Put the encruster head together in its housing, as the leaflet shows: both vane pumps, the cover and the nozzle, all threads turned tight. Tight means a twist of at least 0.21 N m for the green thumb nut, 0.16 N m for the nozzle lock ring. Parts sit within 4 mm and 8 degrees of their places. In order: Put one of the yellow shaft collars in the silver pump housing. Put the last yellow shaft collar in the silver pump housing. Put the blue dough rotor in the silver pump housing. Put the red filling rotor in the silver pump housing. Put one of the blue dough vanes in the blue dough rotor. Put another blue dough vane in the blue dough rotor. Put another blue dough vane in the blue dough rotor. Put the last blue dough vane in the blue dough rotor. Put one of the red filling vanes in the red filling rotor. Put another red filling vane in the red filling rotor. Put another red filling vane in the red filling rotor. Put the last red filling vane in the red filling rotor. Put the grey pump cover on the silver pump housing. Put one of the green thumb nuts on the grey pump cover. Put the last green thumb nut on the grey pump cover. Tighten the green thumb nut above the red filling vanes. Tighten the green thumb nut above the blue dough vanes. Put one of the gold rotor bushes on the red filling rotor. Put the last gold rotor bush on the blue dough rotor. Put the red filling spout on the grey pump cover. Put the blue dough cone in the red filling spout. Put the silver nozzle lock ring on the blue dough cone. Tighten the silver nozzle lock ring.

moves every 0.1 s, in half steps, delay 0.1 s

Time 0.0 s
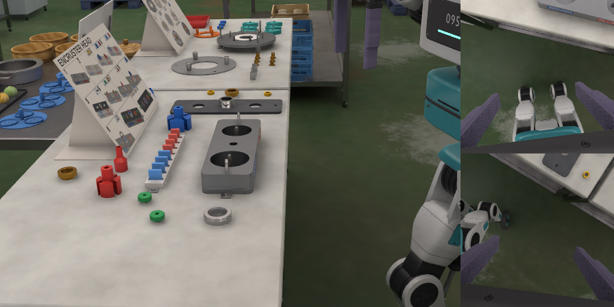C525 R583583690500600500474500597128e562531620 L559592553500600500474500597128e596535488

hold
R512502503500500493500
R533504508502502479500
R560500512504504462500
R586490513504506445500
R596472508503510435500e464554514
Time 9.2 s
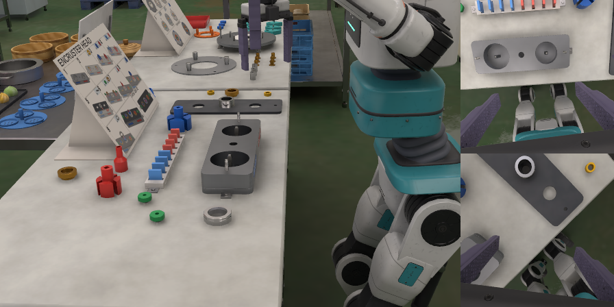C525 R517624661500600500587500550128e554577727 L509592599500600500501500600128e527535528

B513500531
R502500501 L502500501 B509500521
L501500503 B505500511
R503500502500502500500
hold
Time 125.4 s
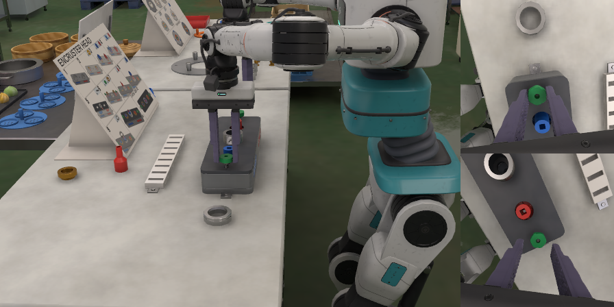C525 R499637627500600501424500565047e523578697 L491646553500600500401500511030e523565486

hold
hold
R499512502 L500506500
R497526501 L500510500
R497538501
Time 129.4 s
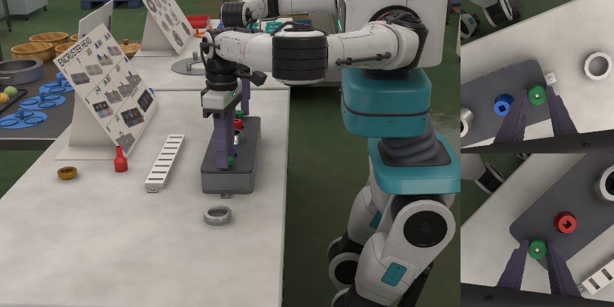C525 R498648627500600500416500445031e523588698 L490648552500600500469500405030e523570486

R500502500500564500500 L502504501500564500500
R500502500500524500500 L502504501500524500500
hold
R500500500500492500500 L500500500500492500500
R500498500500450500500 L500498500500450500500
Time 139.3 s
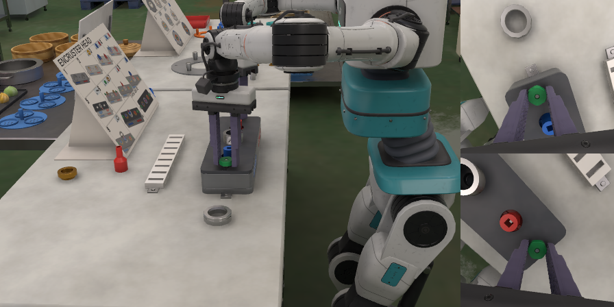C525 R498648627500600500456500590031e523584698 L491648552500600500409500541031e523566486

R500500500500614500500 L500500500500614500500
R500500500500614500500 L499500502500614500500
R500500500500614500500 L499500502498616499500e496504502
R500500500500616500500 L499500502500616500500
R500500500500616500500 L499500502500614500500e499498502
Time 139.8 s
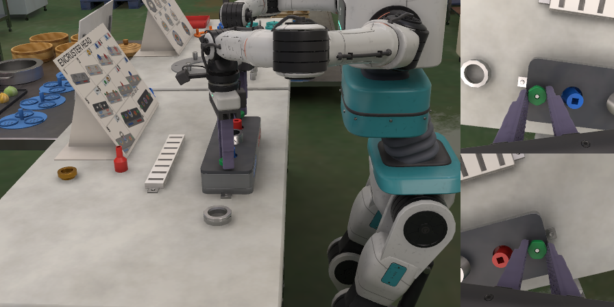C525 R498648627500600500558500581031e523585698 L491648552500600500494500600031e524568486

R500500500500614500500 L499500502499614502500
R500500500500614500500 L499500502499616502500
R500500500500614500500 L498500503499616502500
R500500500500614500500 L499500504499616502500e497498505
R500500500500616500500 L499500504500616500500
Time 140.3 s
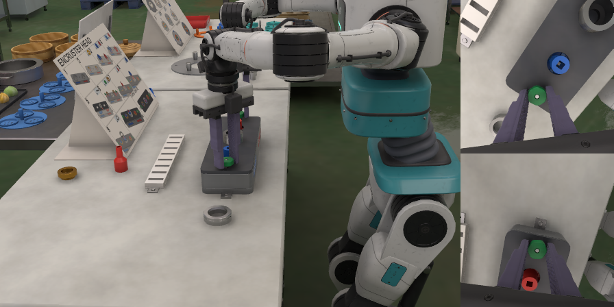C525 R498648627500600500599500486031e523586698 L491648552500600500586500552031e523569485

R500500500500616500500 L499500504500616500500
R500500500500614500500e500498500 L501500503502614501500e500502500
R500500500500614500500 L502500504500614500500
R500500500500614500500 L502500504500616500500
R499500502500616500500 L502500504500616500500e500502500
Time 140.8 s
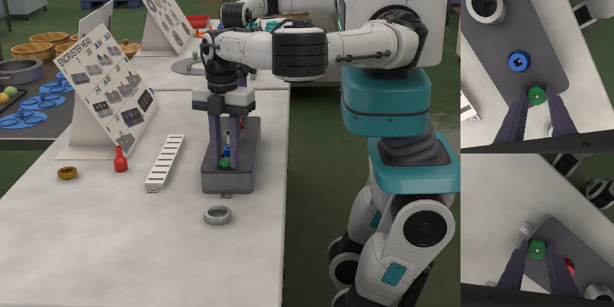C525 R498648627500600500533500406031e523587698 L491648552500600499585500448031e523569486

R500500500500616500500 L502500504501616498500
R500500500500614500500 L502500504501616498500
R500500500500614500500 L503500502500616500500e501504498
R500500500500614500500 L503500502500616500500
R500500500500614500500 L503500502498614499500e498496503
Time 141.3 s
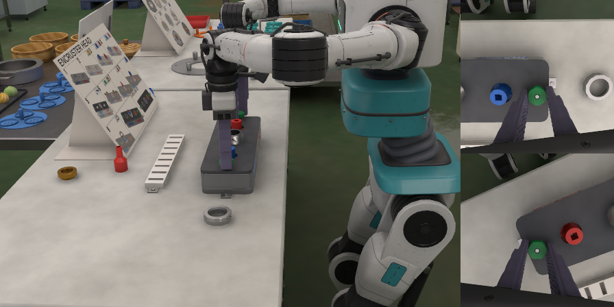C525 R498648627500600500431500427031e523588698 L491648552500600500492500400031e523571485

R499500502500608500510 L502500501498606499510
R499500502500568500500 L502500501498568499500
hold
R500500500
L502500501500500500500
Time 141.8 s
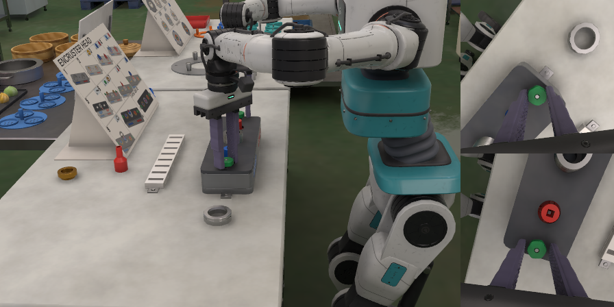C525 R498648627500600500400500492041e523590697 L491648552500600500427500431034e523571485

hold
R500500500500492500500 L500500500500492500500
R500500500500452500500 L500500500500450500500
R500500500500408500500 L500500500500408500500
R500500500500390500500e499488502 L501500498500388500500e500494500
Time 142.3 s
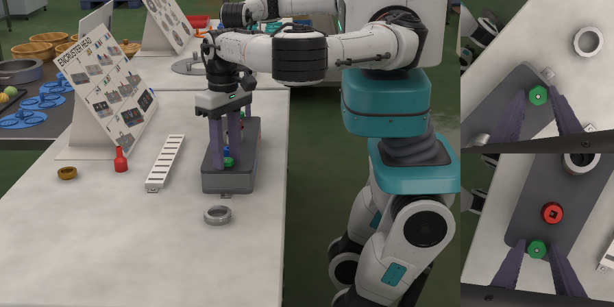C525 R498648627500600500403500476041e523590697 L491648553500600500439500421041e523571486

R500500500500386500500 L500500500500386500500
R500500500500386500500 L500500500500386500500
R500502500500386500500 L500502500500384500500e500498500
R500500500500384500500 L498500499500384500500
R500500500500384500500 L500498500500386500500e500494500
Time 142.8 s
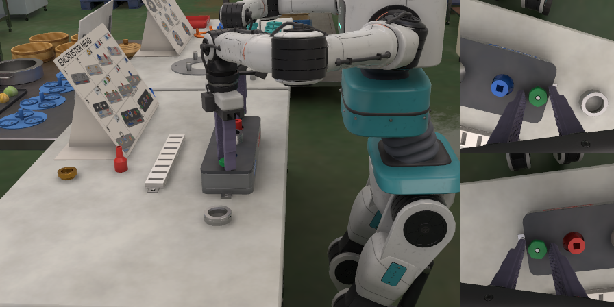C525 R498648627500600500474500403041e523587698 L491648552500600500541500409041e523570486

R500500500500386500500 L500500500500386500500
R500500500500386500500 L500500500500384500500e501492503
R500500500500386500500 L500502500500384500500
R500498500500386500500 L500500500500386500500
R500498500498386499500 L500500500500386500500e499492502
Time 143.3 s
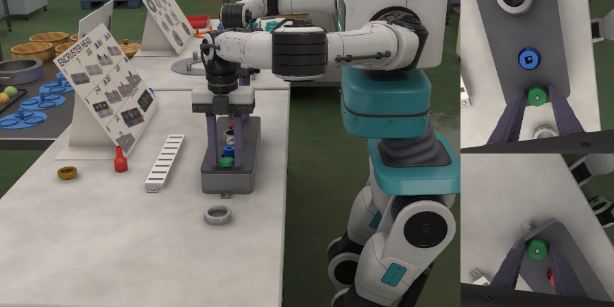C525 R498648627500600500574500433041e523587697 L491648552500600500600500495041e523569486

R500500500498386499500 L500500500500384500500
R500502500500386500500 L500500500500384500500
R500502500500384500500 L500500500502386501500
R500500500500384500500 L500500500502386501500e502492501
R500500500500386500500 L500500500500384500500
